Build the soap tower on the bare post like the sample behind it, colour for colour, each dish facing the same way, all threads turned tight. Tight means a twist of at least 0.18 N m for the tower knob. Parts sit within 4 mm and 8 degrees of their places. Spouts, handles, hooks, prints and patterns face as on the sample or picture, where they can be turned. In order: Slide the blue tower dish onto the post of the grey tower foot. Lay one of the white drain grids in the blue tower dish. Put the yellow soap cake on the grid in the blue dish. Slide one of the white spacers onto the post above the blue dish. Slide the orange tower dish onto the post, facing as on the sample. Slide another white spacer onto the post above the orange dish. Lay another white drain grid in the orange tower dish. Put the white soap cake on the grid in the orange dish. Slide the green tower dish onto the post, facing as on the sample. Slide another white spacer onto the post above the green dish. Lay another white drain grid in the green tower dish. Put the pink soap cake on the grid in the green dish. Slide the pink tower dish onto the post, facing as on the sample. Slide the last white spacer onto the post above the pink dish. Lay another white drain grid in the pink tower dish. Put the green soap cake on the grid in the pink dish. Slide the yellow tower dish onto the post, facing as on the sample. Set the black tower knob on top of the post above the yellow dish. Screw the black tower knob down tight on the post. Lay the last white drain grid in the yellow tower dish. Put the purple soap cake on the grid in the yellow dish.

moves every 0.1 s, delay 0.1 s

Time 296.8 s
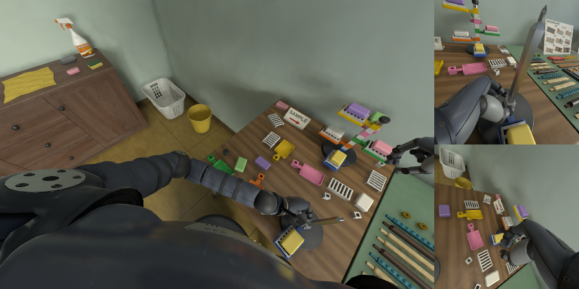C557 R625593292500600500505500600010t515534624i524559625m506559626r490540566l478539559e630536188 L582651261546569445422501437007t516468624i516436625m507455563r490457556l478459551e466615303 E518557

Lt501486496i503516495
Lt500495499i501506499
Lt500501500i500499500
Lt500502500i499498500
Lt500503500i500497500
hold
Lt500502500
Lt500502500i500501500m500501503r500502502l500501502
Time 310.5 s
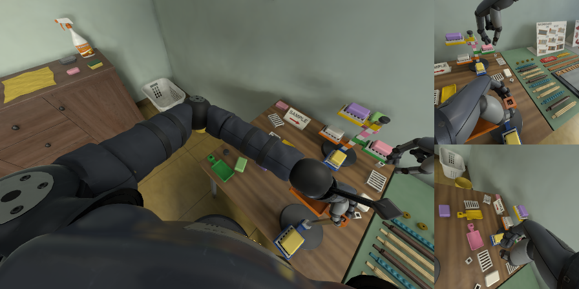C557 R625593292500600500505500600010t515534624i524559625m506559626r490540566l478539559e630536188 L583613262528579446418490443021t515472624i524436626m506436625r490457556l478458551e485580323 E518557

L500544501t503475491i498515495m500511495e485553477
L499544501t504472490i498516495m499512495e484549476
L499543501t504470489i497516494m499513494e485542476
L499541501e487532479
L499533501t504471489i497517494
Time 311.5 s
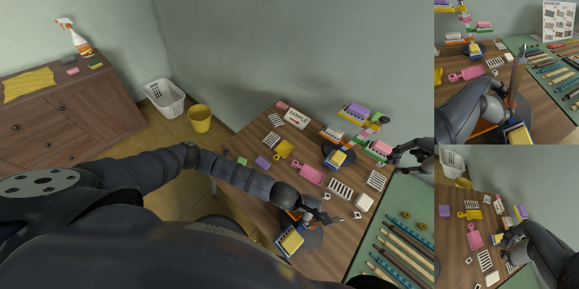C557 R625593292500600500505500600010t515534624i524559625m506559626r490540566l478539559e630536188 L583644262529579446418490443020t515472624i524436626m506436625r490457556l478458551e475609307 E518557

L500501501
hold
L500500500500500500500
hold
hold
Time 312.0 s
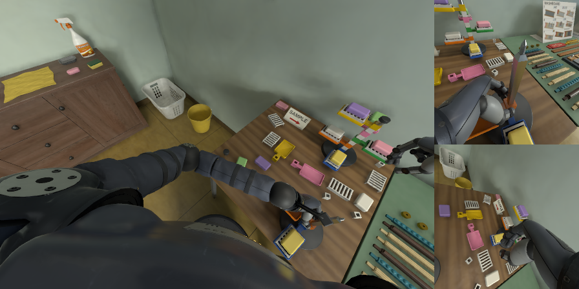C557 R625593292500600500505500600010t515534624i524559625m506559626r490540566l478539559e630536188 L583645262529579446418491443020t515472624i524436626m506436625r490457556l478458551e475609307 E518557

hold
R500505500500497501500t500498500i500502500m500502500 Lt502475491i498514495m500511495
R500512500500493503500t500489500i500511500m500511500 Lt501489497i499506498m500505498
R500522501500487505500t500488500i500512500m500512500 Lt500501500i500499500m500499500
R500531502499483508500 Lt500502500i500498500m499498500
R500540502498478510500 Lt500503500i500497500m500497500
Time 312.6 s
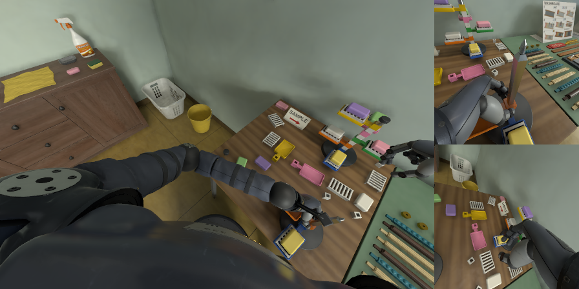C557 R624601292492600499488500599032t515523624i524571625m506571626r490540566l478539559e632540191 L583645262529579446418491443025t515474624i524434626m506434625r490457556l478458551e475609307 E518557

R500545502497474511500 Lt500503500i500496500m500497500
R500548502496472511500 Lt500503500i500497500
R499549503495472510500 L499497501t500503500i500495500m500497500r500501502l500501501
R498549504494472510500 L496490507t500504500i500495500m500495500r500500504l501502505
R497549504493472509500 L491483515r500501504l500502504
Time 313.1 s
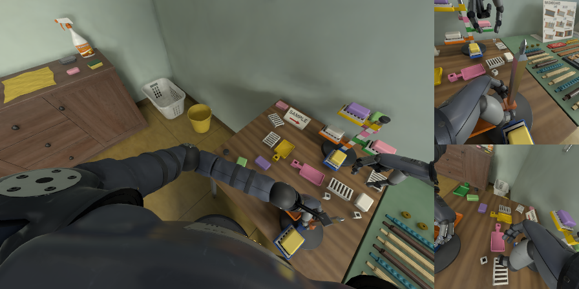C557 R623626293476596483442500582034t515522624i524572625m506572626r490540566l478539559e636562209 L582643263529579446418491443034t515478624i524428626m506429625r490458558l478459552e474608308 E518557

R497549504492472508500 L483477524501499501500r500503505l501502504
R497547504491473507500 L474474530502498502500r500503504l500501505
R497540503492476505500 L465477537504497503500r500501505e468481527
R498533502493480503500 L458481541505497503500e461479527
R499523502494486502500 L454483542506497504500e456478524
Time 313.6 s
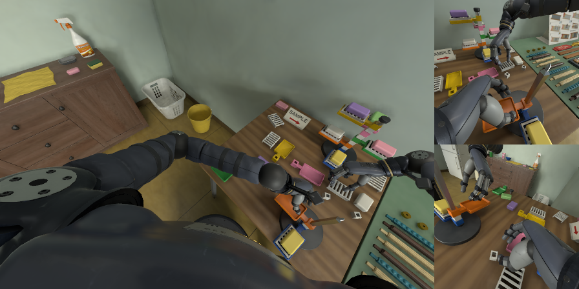C557 R622649294477588459412499547034t515522624i524572625m506572626r490540566l478539559e629583236 L567631280528583452421491439039t515480624i524426626m506427625r490460565l478461559e460599320 E518557

R499514501496492501500 L454484542506497504500e454477520
R500506500499496500500 L455483543506496504500l501500500e454474517
R500502499 L455484542505496504500e453473513
L455484542505497504500
L454484542506497504500
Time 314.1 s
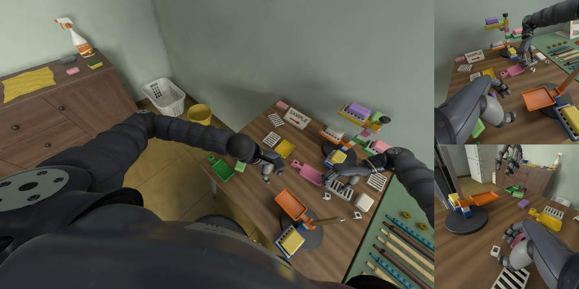C557 R622653294479587455408499540034t515522624i524572625m506572626r490540566l478539559e626586242 L545624301526589461426492433039t515480624i524426626m506427625r490460566l479461559e435586328 E518557

L454484541506496505500
L452484539505496505500
L450483537505497504500e452471490
L449483534506497504500e452469486
L447483531506496505500
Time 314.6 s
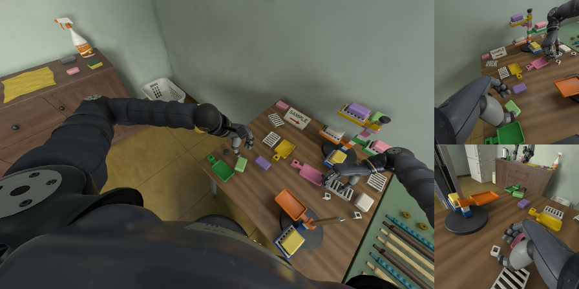C557 R622653294480587455408500540034t515522624i524572625m506572626r490540566l478539559e626586242 L517614325520594474432495427039t515480624i524426626m506427625r490460566l479461559e409571324 E518557

L445484528505496505500
L443484524505497505500
L442485522505497505500
L442484520505496505500
L441484518505496505500
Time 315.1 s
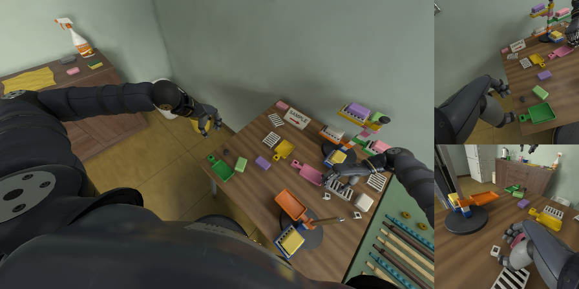C557 R622653294480587455408500540034t515522624i524572625m506572626r490540566l478539559e626586242 L489607337514598484437496423039t515480624i524426626m506427625r490460566l479461559e385559307 E518557

L441484518505497505500
L441484518505497505500
L440484518505497505500
L441485518505497505500
L443486518505497505500
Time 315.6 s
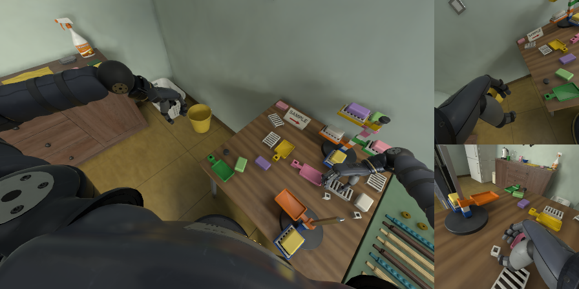C557 R622653294480587455408500540034t515522624i524572625m506572626r490540566l478539559e626586242 L454598348505600495442499418039t515480624i524426626m506427625r490460566l479461559e371550284 E518557

L448486516504497505500
L460489512503497504500e493496479
L474493508e497500488
L488497504
L496500501500500501500
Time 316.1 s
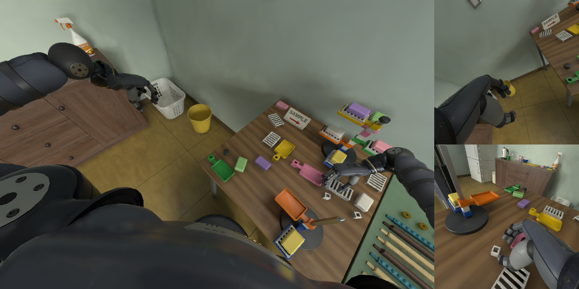C557 R622653294480587455408500540034t515522624i524572625m506572626r490540566l478539559e627586242 L435592354501600500445500416039t515480624i524426626m506427625r490460566l479461559e368547274 E518557

L500500500
hold
hold
hold
R499507497499499500500
R497514493
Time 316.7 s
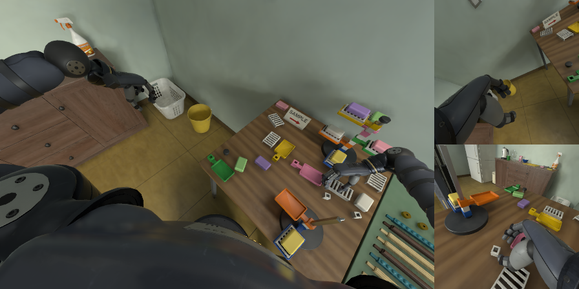C557 R622654294480587454408500540034t515522624i524572625m506572626r490540566l478539559e626586243 L435592354500600500445500416039t515480624i524426626m506427625r490460566l479461559e368547274 E518557

R496517491500499500500
R497516491
R497514492500499500500
R497512494e499501499
R498507497
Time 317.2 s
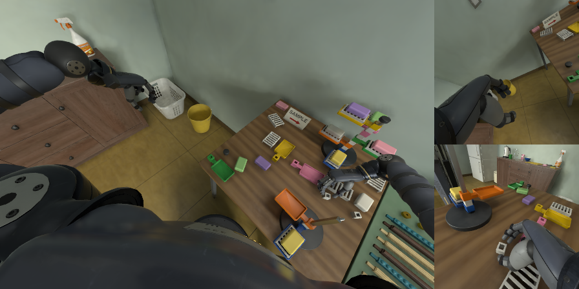C557 R620662289480586453408500538034t515522624i524572625m506572626r490540566l478539559e625589241 L435592354500600500445500416039t515480624i524426626m506427625r490460566l479461559e368547275 E518557

hold
hold
Rt500505500i500496500m500495500
Rt500513500i500488500m500488500
Ri500488500m500487500
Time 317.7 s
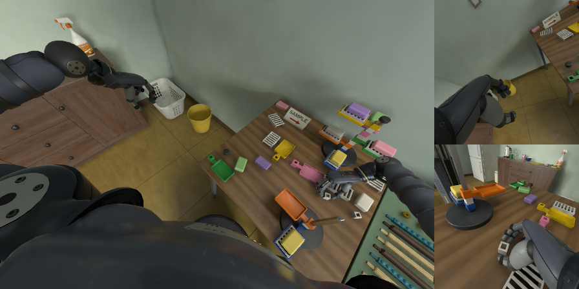C557 R620662289480586454408500538020t515529625i524565626m506564626r490540566l478539559e625589241 L435592354500600500445500416039t515480624i524426626m506427625r490460566l479461559e368547275 E518557

Rt501503499i499499499m500498499
Rt501510496i499498498m500497497r500500498l501500499
Rt502518494i498494498m499494496r500500497l501500497
Rt501515495i499493498
Rt501513496r500500497l501500497
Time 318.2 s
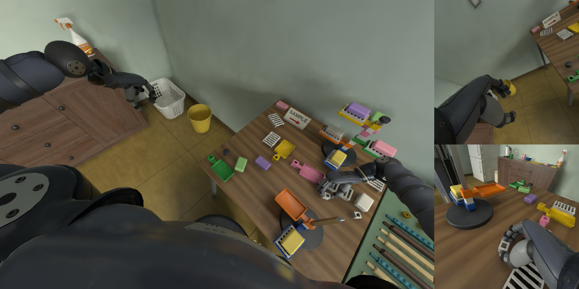C557 R620662289481586454408500538017t515532624i524564625m506564625r490540563l479539557e625589241 L435592354500600500445500416039t515480624i524426626m506427625r490460566l479461559e368547275 E518557

Rr500500497
Ri499493498l500500498
Rr500500497l500500498
hold
Rt501513496r500501497l500501498
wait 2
Rr500501498l500501499
R500499500
R500492500
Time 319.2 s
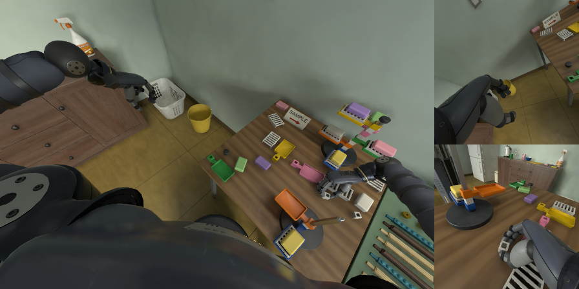C557 R620662289481586454408500538017t515532624i523564625m506564625r490541557l478541552e625589241 L435592354500600500445500416039t515480624i524426626m506427625r490460566l479461559e368547274 E518557

R500483500t500513496r499502499l500501499
R500473500
R500467499
R500471499
R500479500500500500500
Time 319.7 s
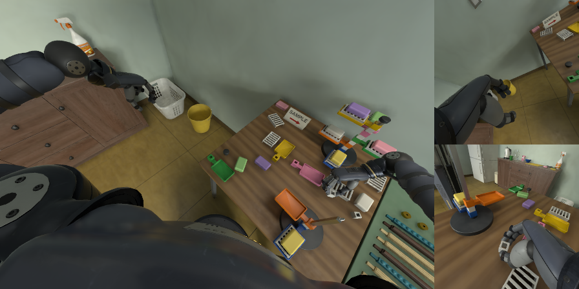C557 R620649289481587454408500538017t514532624i523564625m506564625r489543556l478542551e630583236 L435592354500600500445500416039t515480624i524426626m506427625r490460566l479461559e368547275 E518557

R500488501
hold
hold
hold
R494492499500502500500
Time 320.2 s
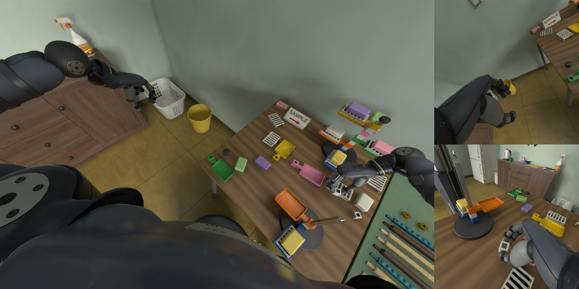C557 R620646289481587454408500538017t514532624i523564625m506564625r489543556l478542551e630582235 L435592354500600500445500416039t515480624i524426626m506427625r490460566l479461559e368547274 E518557

R486482498500504500500
R477468497500507500500
R469458497500509500500
R464451496500510500500t501514496m500492497e510474473
R462448496500511501500t501516495i499491498
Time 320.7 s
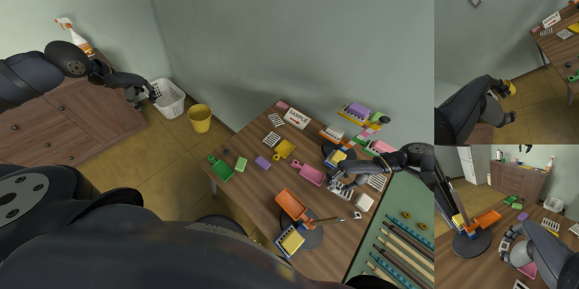C557 R605626288475587457414501551017t514532624i523564625m506564625r489543556l478542551e634574223 L435593354500600500445500416039t515480624i524426626m506427625r490460566l479461559e368547275 E518557

R461448496500511501500t501518494i499490497m500490496
R461448494500511501500t502520493
R464448488500512501500 L500500500
R467450479500514501500
R475458465500514501500
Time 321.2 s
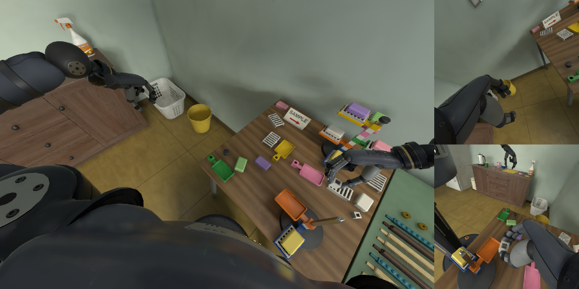C557 R587601282467587463426500567017t514532624i524563625m506564625r489543556l478542551e637559208 L435593354500600499445499416039t515480624i524426626m506427625r490460566l479461559e368547274 E518557

R485469454500513501500
R496486452500511501500e479444441
R504502458500508501500e476455453
R505513474500505500500t502516495i499493498m500492497
R503519488t502514496i499494498
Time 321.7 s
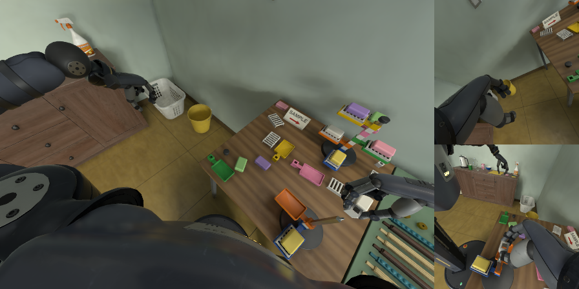C557 R584597262460587470439500580017t514532624i524563625m506564625r489543556l478542551e628534184 L435592354500600500445500416039t515480624i524426626m506427625r490460566l479461559e368547275 E518557

R502514497t502513496m500493498
hold
hold
hold
R500505499500501500500
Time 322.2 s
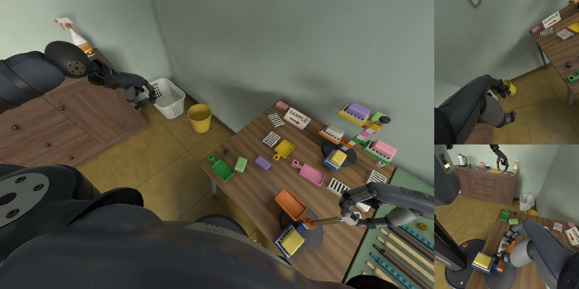C557 R584599261460587470439500580017t514532624i524564625m507564625r489543556l478542551e628534183 L435592354500600500445500416039t515480624i524426626m506427625r490460566l479461559e368547275 E518557

R501510500
R501514500500501499500
R500516500
R500520499
R500525500
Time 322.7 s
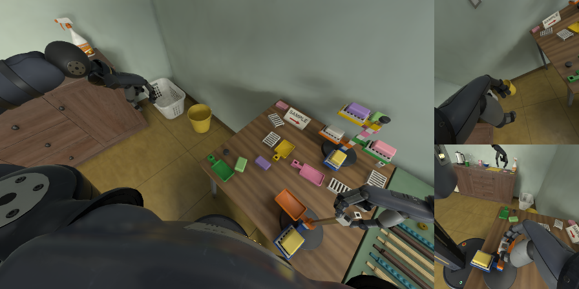C557 R584607261461587470440500580017t514532624i524564625m507564625r489543556l478542551e629535185 L435593354500600500445500416039t515480624i524426626m506427625r490460566l479461559e368547275 E518557

R500534500
R500543500t502514496m499492497
R500547500t502513496m499493497
R500545500t502515495i499493498m499492497
R500537499501500500500t502518494i499492497m500491496
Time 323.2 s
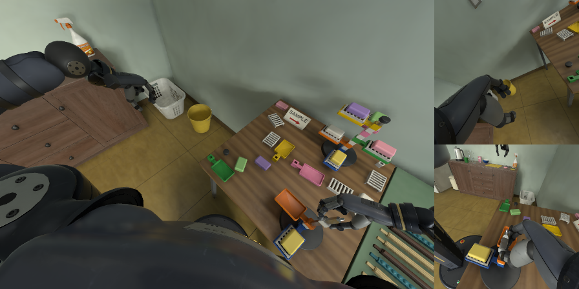C557 R584629261460587470440500580017t514532624i524564625m506564625r489543556l478542551e633545193 L435592354500600500445500416039t515480624i524426626m506427625r490460566l479461559e368547274 E518557

R500528499t502520493i499491497m500490496
R500520500t502516495i499492498m500492497
R500514500t502513496i499494498m499493497
hold
R500502499i499494498
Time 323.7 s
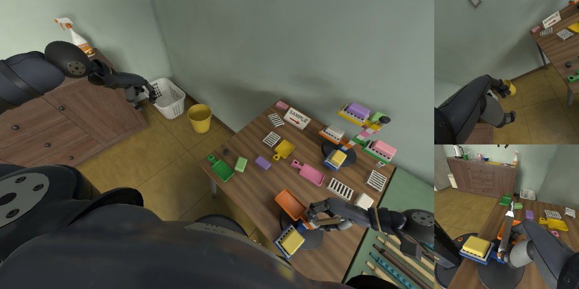C557 R584639261460587471440500580017t514532624i524564625m506564625r489543556l478542551e634550196 L435593354500600500445500416039t515480624i524426626m506427625r490460566l479461559e368547274 E518557

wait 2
Rt501511497i499495499m500494498
R500500500t500504499i500498499m500498499
Rt500499500i500501500m500501500
Rt500498500i500502500m500502500
hold
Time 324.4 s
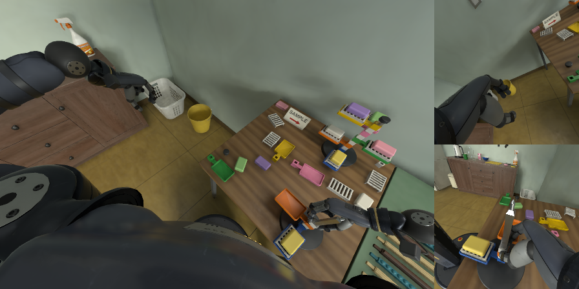C557 R584639261460587471440500580020t514530624i524566625m506565625r489543556l478542551e634550196 L435593354500600500445500416039t515480624i524426626m506427625r490460566l479461559e368547275 E518557

Rt500499500
R500498501t500496500i500503500m500503500
R504490504t500494500i500504500m500505500r500498504l501498503
R508481508t501495500m500504500l501497505
R509477518501500499500t501488500i500510500m500511500r500498507l500499503
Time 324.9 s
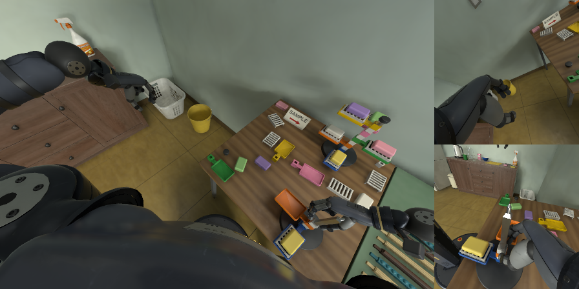C557 R586634263461587471440500580032t515524624i524570625m506571625r490541559l478540554e634549195 L435593354500600500445500416039t515480624i524426626m506427625r490460566l479461559e368547275 E518557

R506479529502499497500t501482500i500517500m500517500r500500504l501499505
R500488542503498495500r500500504
R494498553504498494500t500491500i500509500l501499504
R491505560505498494500r500500502
R490508561506497493500
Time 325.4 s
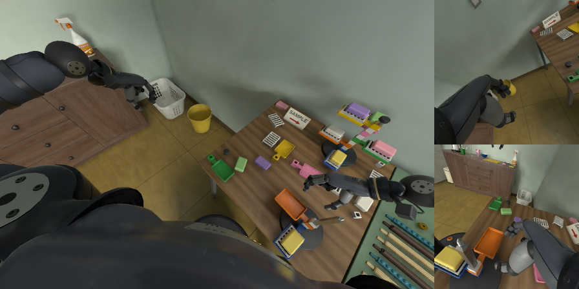C557 R585631289470592476438500578065t515507624i524587625m506587625r490541565l479539559e636562208 L435592354500600500445500416039t515480624i524426626m506427625r490460566l479461559e368547274 E518557

R489511561507497492500r500499501e497533551
R489513561507498492500r500499501e493528553
R490514561506498493500e489526553
R490516560506497493500e485524552
R490517560507497493500e481521551
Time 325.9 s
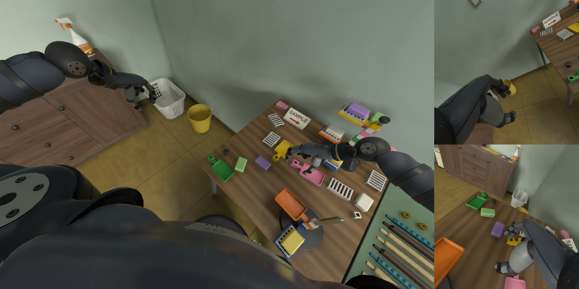C557 R580638322484598485433500575065t515507624i524587625m506587625r490540566l479539559e632578236 L435592354500600500445500416039t515480624i524426626m506427625r490460566l479461559e368547274 E518557

R490518560507497493500e478517550
R491518559507497493500e474514549
R491518559507497493500e471511548
R491517556507498493500
R492516552507498493500
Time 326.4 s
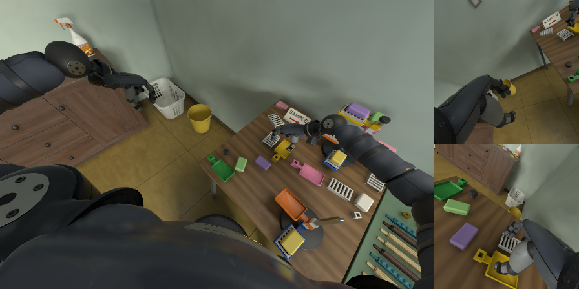C557 R576647351495600495430500572065t515507624i524587625m506587625r490540566l479539559e617585263 L435592354500600500445500416039t515480624i524426626m506427625r490460566l479461559e368547274 E518557

R495512539505498495500
R497508525504499497500
R500505511
hold
hold
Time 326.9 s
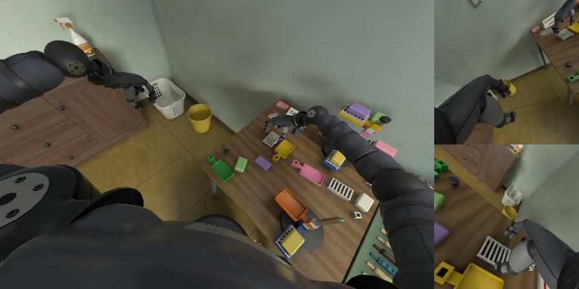C557 R574650364500600500429500570065t515507624i524587625m506587625r490540566l479539559e608586273 L435592354500600500445500416039t515480624i524426626m506427625r490460566l479461559e368547275 E518557

hold
R500508501
R501516502
R500520501
R501520501500500499500
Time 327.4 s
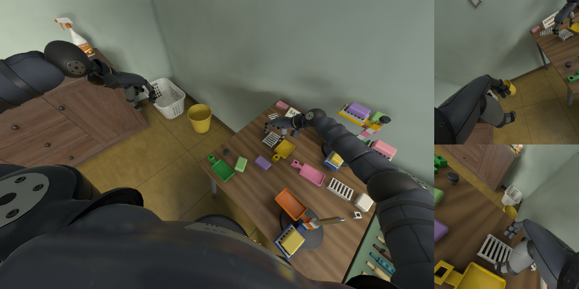C557 R574657364500600500429500570065t515507624i524587625m506587625r490540566l479539559e605589273 L435592354500600500445500416039t515480624i524426626m506427625r490460566l479461559e368547274 E518557

R501517500
R500514500
R500508500
R500502500
hold
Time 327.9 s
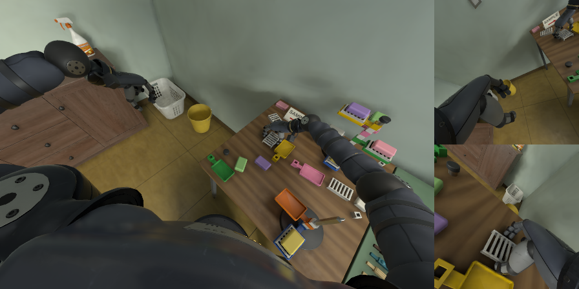C557 R575662364500600500429500570065t515507624i524587625m506587625r490540566l479539559e602591274 L435592354500600500445500416039t515480624i524426626m506427625r490460566l479461559e368547274 E518557

Rt500505500i500495500m500496500
Rt500506500i500494500m500495500
R500500500t500506500i500494500m500495500
Rt500505500i500495500m500495500
Rt500500501i500500501m500495500
Rt500509500i499496500m500497500r500500499l500500499
Rt501519498i499492499m500494499r500500497l500500498
Rt502526496i499489499m500491498l501500497
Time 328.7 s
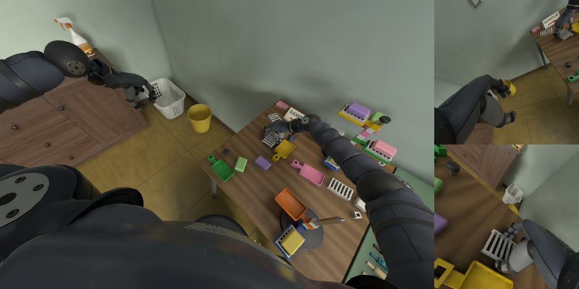C557 R575662364500600500429500570054t515511625i523581626m506581625r490540565l479539559e603591274 L435592354500600500445500416039t515480624i524426626m506427625r490460566l479461559e368547275 E518557

Rt502524496r500500497l501501497
Rt502525495i499487498m500488497r500500497
Rl501501498
Rr500500497l500500498
hold
R500498500t501523496i499488499m500489498r500501497l500500498
R500488500t501522497m500490498l500501498
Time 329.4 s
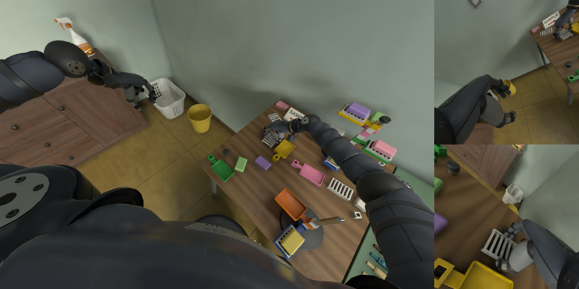C557 R574662364500600500429500570052t515513624i524580625m506581625r490540559l479540554e603591274 L435592354500600500445500416039t515480624i524426626m506427625r490460566l479461559e368547274 E518557

R500477498500499500500t501521497i499489499r500501498
R500468492500496500500t501520497r500501498l500501499e518485493
R500466482500492500500i500490499m500491498l500501499e523484488
R499470468500485501500t501520497r500501499l500501499e526488481
R498476456500479501500r500502499e526492475
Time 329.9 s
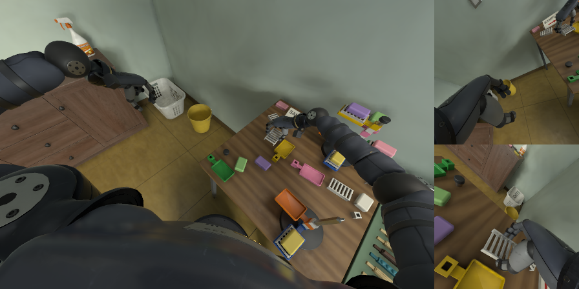C557 R574648359501600500423500564053t515513624i524581625m506581625r490542556l478541551e613585268 L435593354500600500445500416039t515480624i524426626m506427625r490460566l479461559e368547274 E518557

R497477447499475500500i499490499
R497476442499472500500
R497478440499471501500
R497480440499471501500
R497484439499471500500e517489474
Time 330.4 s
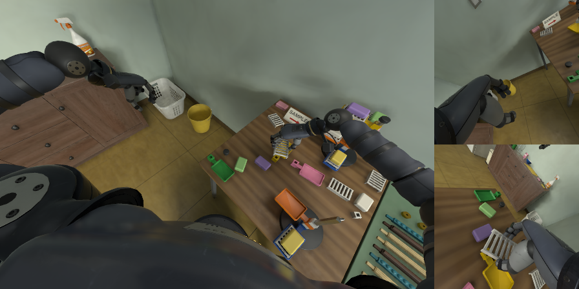C557 R573635327500600501401500516053t515513624i524580625m507581625r490543556l478542551e625581253 L435593354500600500445500416039t515480624i524426626m506427625r490460566l479461559e368547275 E518557

R497489439499471500500e515489475
R497494439499471501500e512492475
R497497439499470501500e510494476
R497499440499471500500e508494478
R497501443499473500500
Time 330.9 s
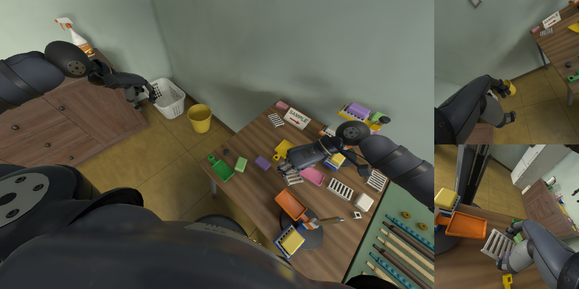C557 R571631294501600501407501463053t515513624i524580625m507581625r490543556l478542551e632576239 L435592354500600500445500416039t515480624i524426626m506427625r490460566l479461559e368547275 E518557

R498505453499477500500
R498510464499482500500
R499516479499489500500
R500518490
R500513497499499500500t502519497m499491498
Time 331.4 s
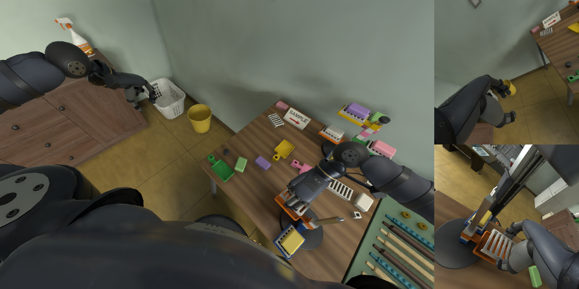C557 R571637278501600501420501440053t515513624i524580625m507581625r490543556l478542551e633577233 L435593354500600500445500416039t515480624i524426626m506427625r490460566l479461559e368547275 E518557

hold
hold
Rt502520497
Rt502521497i499489499m500490498
R499502501499500500500
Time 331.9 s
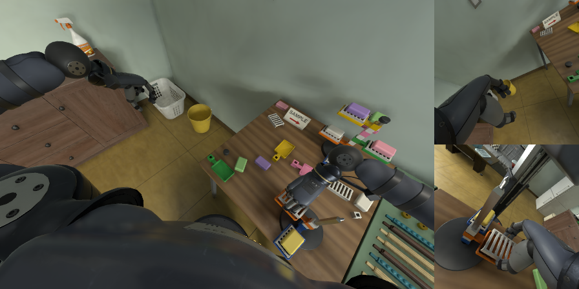C557 R570639278501600500420500439053t516513624i524581625m506581625r490543556l478542551e632577233 L435593354500600500445500416039t515480624i524426626m506427625r490460566l479461559e368547275 E518557

R499505501498500499500
R499508500
R499509500500500499500
R500508500
R500506500
